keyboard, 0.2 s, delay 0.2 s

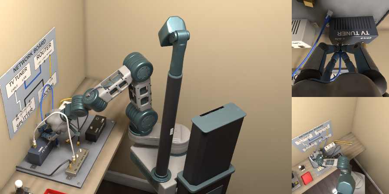R -361 1186 1266, -64 74 20, -71 -49 -50, 11, tips 0 -15 158, 16 0 158, 0 14 156, -15 0 156. Base. Camera 1312, 4 61 79, 100 -7 0

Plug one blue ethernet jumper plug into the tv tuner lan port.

> f3 x11
